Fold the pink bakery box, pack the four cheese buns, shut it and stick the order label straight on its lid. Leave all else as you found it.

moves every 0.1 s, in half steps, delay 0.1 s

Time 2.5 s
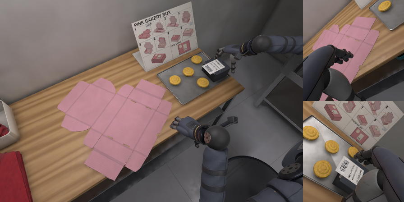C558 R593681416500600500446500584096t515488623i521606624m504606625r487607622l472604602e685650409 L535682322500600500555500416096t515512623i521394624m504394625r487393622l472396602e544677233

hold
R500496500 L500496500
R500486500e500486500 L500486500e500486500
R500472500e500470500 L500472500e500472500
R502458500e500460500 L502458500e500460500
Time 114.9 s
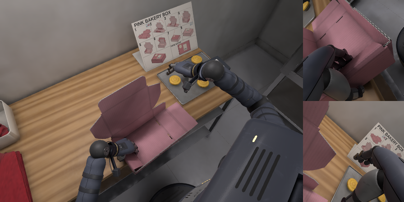C558 R527668379489599513437483576096t515488623i520604625m504606626r487607621l472604602e612673348 L469727312493600495415492448041t515480623i520420625m504428625r487424622l473416609e437692229

Lt499502501i501500501m500504500r500505499l500505500
L498498498r500506499
L494498498t500502501m500501500l500505500
L494498498t501488499i500506500r500501500l499500500
L494498498502500498500t502475495i499512499m500503499r500501500l500501500
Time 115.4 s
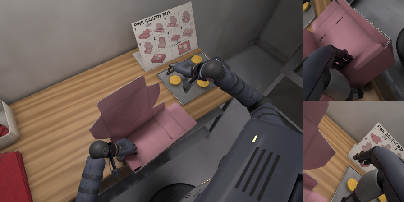C558 R527668379489599513437483576096t515488623i520604625m504606626r487607621l472604602e612673348 L469727311493600495415492448043t515483624i521419625m504430625r487428622l473420609e437692228

L496498496504500494500t503468490i499517497m500507497r500503499l500502500
L496498496508500488500t502472491m500508497r500505499
L494498496510500484500t502473491i500519497m500510497r501506499l500503500
L492498496513500480500i500517497
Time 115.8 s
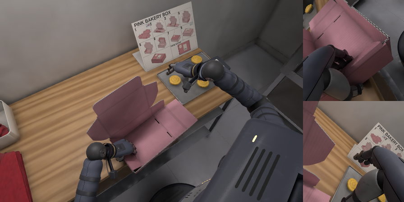C558 R527668379489599513437483576096t515488623i520604625m504606626r487607621l472604602e612673348 L468726311499600499414499448031t515474623i521423625m504432624r487429622l473421609e436692224

L492498496513500480500m500507498l500503500
L490500494513500480500t502473491i500515498m500506499r500505499
L492500494511500480500
L492502496511500482500
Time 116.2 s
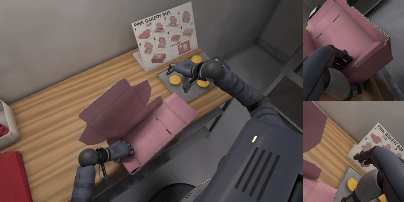C558 R527668379489599513437483576096t515488623i520604625m504606626r487607621l472604602e612673348 L467726310513599508416516449031t515475624i521424624m504433624r488430622l473423609e437692218

L494500496508500488500
L496502496504500492500
L496500498502500494500
hold
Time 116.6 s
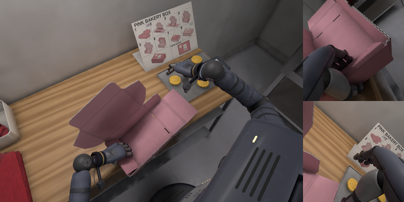C558 R527668379489599513437483576096t515488623i520604625m504606626r487607621l472604602e612673348 L466726309521597513417525450030t515475624i521425625m504433625r487430622l473423609e438693216

hold
hold
L510500506494500510500t501486496i500507499m500503499r500502499
L520500511487500522500t501500500i500501500m500501500r500501500l500501500
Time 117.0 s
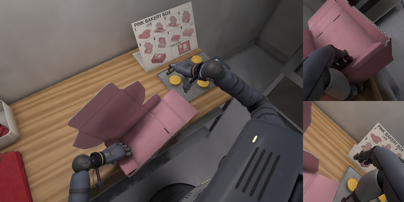C558 R527668379489599513437483576096t515488623i520604625m504606626r487607621l472604602e612673348 L466726309521597513417525450030t515475624i521425625m504433625r487430622l473423609e438693217

L522498513483500526500t500501500i500499500m500499500r500498500l500498500
L518498511483500526500t500502500i500497500m500497500r500497500l500497500
L512500508485500526500t499501500i500497500m500496500r500496500l500495500
L508502504487500524500l500497500
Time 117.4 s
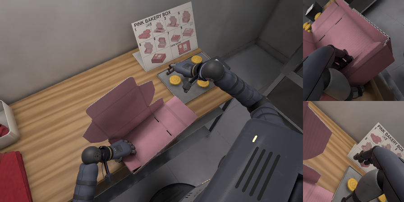C558 R527668379489599513438483576096t515488623i520604625m504606626r487607621l472604602e612673348 L469726311504600502415505448039t515480624i521421625m504431625r487428622l473421609e437692224

L504502502492500516500r500498500l500498500
L502500500t500497499
Lr501500500
Lr500501500
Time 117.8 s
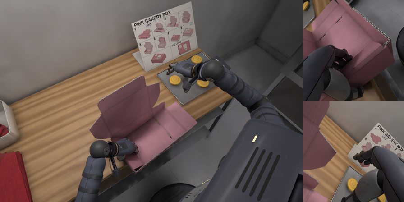C558 R527668379489599513437483576096t515488623i520604625m504606626r487607621l472604602e612673348 L469727312492600496415491448042t515480624i521419625m504428625r487424622l473417609e436691229

Lt500501501i500500501m500504500r500505500l500506500
L498500498t500502501m500505500r500506500
L494500496r500501500l500502500
L494498496500500498500t501488498i500506499m501500499r500502499l500501500
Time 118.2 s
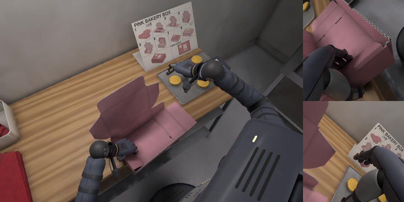C558 R527668379489599513437483576096t515488623i520604625m504606626r487607621l472604602e612673348 L469727311493600496415491449043t515483624i521418626m503431625r487428622l473421609e436691228

L496498498502500496500t502476494i500512498m501502498l500502500
L496498498504500492500t503468490i500517497m501506497r500504499
L494496498506498490500t502472492m500507498r501505499l500503501
L492496496510498486500t501474492i500516498m500509498l500504501
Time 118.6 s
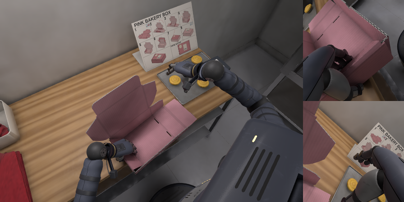C558 R527668379489599513437483576096t515488623i520604625m504606626r487607621l472604602e612673348 L468726311498600498415497448032t516475623i521423624m504432624r487429622l473422609e436691226

L492498496513500480500t501474492r501505499
L492500494513502478500r500505499l500502500
L492500494513500480500
L492500494511500482500
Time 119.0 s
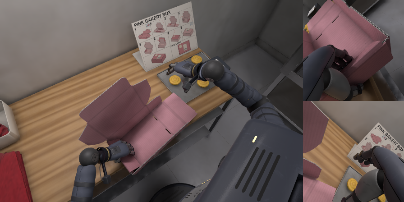C558 R527668379489599513437483576096t515488623i520604625m504606626r487607621l472604602e612673348 L467726310510599506415512449031t516475623i521424624m504434624r488430622l473423609e436691221

L492502496510500484500
L494502496508500486500
L494502498504500490500
L496502498502500494500
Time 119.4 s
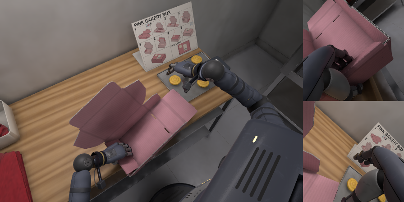C558 R527668379489599513437483576096t515488623i520604625m504606626r487607621l472604602e612673348 L466726309521597513417524450031t515475623i521425624m504434624r487430622l473423609e437692216

L500500500
hold
hold
hold
hold
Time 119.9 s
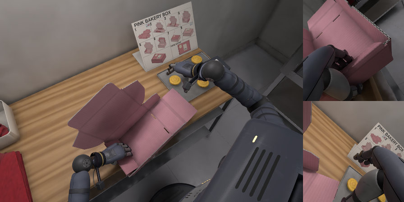C558 R527668379489599513437483576096t515488623i520604625m504606626r487607621l472604602e612673348 L466726309522597514417525450031t514475623i521425624m504434624r487430622l473422609e437692216

L510500506494500510500t502486497i500506500m500503500r500502500l500501500
L518500511487500520500t500499500i500501500m500501500r500501500l500500501
L522498513483500524500t500501500i500499500m500499500r500498500l500498500
L520498511483500526500t500502500i500497500m500498499r500497500l500497500
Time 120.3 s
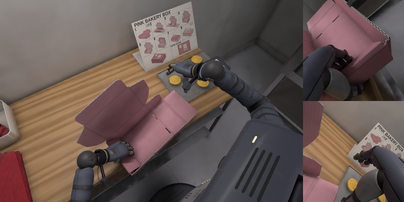C558 R527668379489599513437483576096t515488623i520604625m504606626r487607621l472604602e612673348 L468726311510599506415511448036t515478624i521423625m504432625r487429622l473422610e436692221

L512500508483500526500t500501500i500497500m500497500r500496500l500496499
L508502504485500524500m500498500l500497500
L502502502492500516500t499498499m500499500l500498500
Lt499497499
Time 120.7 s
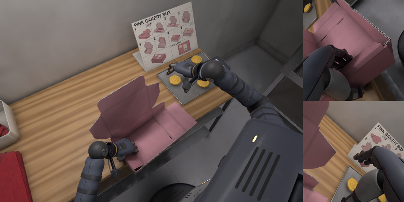C558 R527668379489599513438483576096t515488623i520604625m504606626r487607621l472604602e612673348 L469727312493600495415491448042t515481624i521419625m504429625r487425622l473417609e435691229

Lm500500499l500501500
Li500501500l500503500
Lt501501501i500500501m500503501r500505500
L498500498t501502501r500506500l499500500
L496498496m500503501
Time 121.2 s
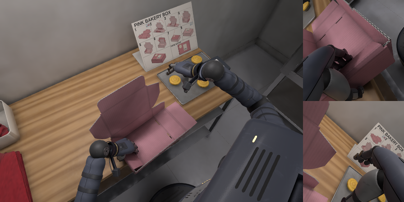C558 R527668379489599513437483576096t515488623i520604625m504606626r487607621l472604602e612673348 L469727312493600495415491448043t515482624i521418625m504430625r487428622l473419609e435691229

L496498496t500494500i500503500m500500499r500501499l499500500
L496498498502500496500t501481496i500509499m500502498l500501500
L494498498504500492500t502471492i500515498m500505498r500501499
L494498496506500490500t502470491i500516498m501508498r501505499l500502500
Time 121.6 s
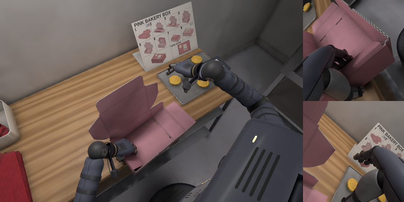C558 R527668379489599513437483576096t515488623i520604625m504606626r487607621l472604602e612673348 L469726311495600496415494448038t515478624i521420625m504430624r487427622l472419609e435690228

L494498496510500486500i500517498m501510498r501506499
L492498496513500482500t502474492i500518497e509506470
L490498494513500478500r500505499l500502500
L492500494513500478500i500515498r500505499
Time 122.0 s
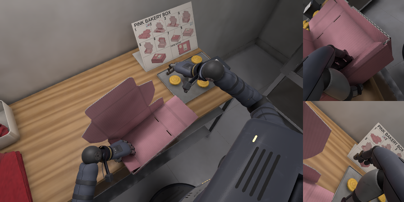C558 R527668379489599513437483576096t515488623i520604625m504606626r487607621l472604602e612673348 L467726310508600505415509448031t515475623i521424625m504433624r488430621l472421609e436691221

L492500496511500482500
L492500496510500484500
L492500496508500486500
L494500496506500490500t503473491r500505499l500502500
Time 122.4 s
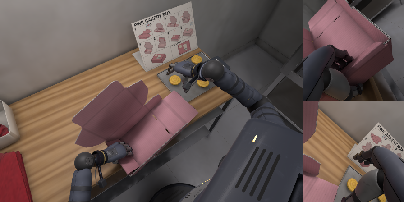C558 R527668379489599513437483576096t515488623i520604625m504606626r487607621l472604602e612673348 L466726310520597512417523450031t515475623i521425625m504434624r487430622l472421609e437692217

hold
hold
L500500500
hold
R502500494500496500500t500504501i500497500m500496499r500495500l500497502 Lt502479494i500510498m500506498r500504499
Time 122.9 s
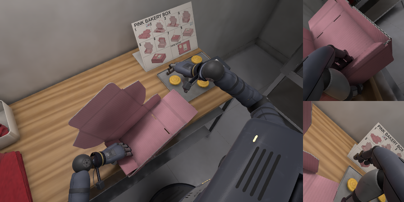C558 R527668379489599513438483576096t515488623i520604625m504606626r487607621l472604602e612673348 L466726310522597513417525450031t515475623i521425625m504434624r487430622l472422609e438692216

R511500470498478498500t500511501i501489500m500489499r500487500l500491505 Lt501493499i500504500m500502500r500501500l500501500
R520500445496458494500t499511501m500489500 L502500500500498498500t500501500i500499500m500499500r500499500l500499500
R524500431496448492500t499513500i500493499m500488500r500488500l501491504 L506498500500494500500t500502500i500498500m500498500r500498500l500498500
R524502429494446492500t500512500i500491499m500488500r500488500l501490503 L510494502500490500500t500502500i500497500m500497500r500497500l500497500
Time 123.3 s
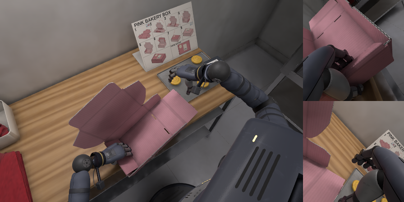C558 R530668371490599509423486562081t515499624i521592626m504595625r487595621l472596607e617672346 L466726310522597513418526449035t514478624i521423625m504432625r487429622l472421609e438692216

R518506430494446492500t500512500i500488500m500488500r500487500l500491502 L510494502500486500500t500502500i500497500m500496500r500496500
R506512436494446492500t500513500i500488500m500488500r500488500l500488501 L510494504498486500500t500506500i500493501m500489500r500490499l501495500
R480532447496448494500t500511500i500488500m500488500r500488500l500487500 L510494504498490500500t501506500i500493501m500488500r501492499
R453552459498450494500t500510500i500488500m500488500r500488500l500488500 L510494504500494500500i500494500m500490500r501492499
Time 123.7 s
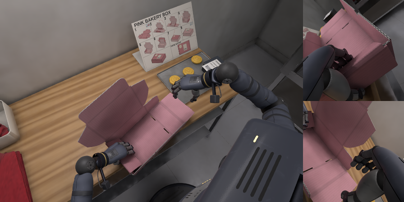C558 R533671356493600503404493527053t515513624i521580625m504581625r487580621l472583609e624669344 L468725310520597514423524442052t514487624i521415625m504424625r487421622l473415609e439693214

R437562466498452496500t500509500i500490500m500490500r500495500l500495500 L504496502500496500500m500497500l500498500
R429566470498454496500t500504500i500495500m500495500r500495500l500495500 L500498502t500489500i500502500m500503500r500499500l499501501
R427570472500454496500t500503500i500498500m500497500 L500500500t500478498i500510500m500507499r500502500l499502501
R427570472502454496500t500499500m500499500 Lt501468495i499516500m500509499r500504500l500503501
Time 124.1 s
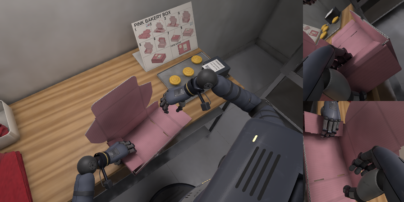C558 R517686348497600500401497487032t515522624i521569625m504570625r487570622l472572609e610678345 L469724311519597514424524440059t515489624i521411625m504420625r488416621l472412609e439693214

R427568470500454496500t500506499i500496500m500498500 Lt501466493i499519499m500509498r500506500
R433564472500458496500t500503500i500499500m500499500 Lt502477495i500515499m500509498r500507500
R458540483500474498500t500505499i500498499m500498499 L500500500502500500500t501491498i500510499m500506499r500502500l500499500
R486514494t500499500i500502500m500501500 L500498500t500496500i500507500m500504501
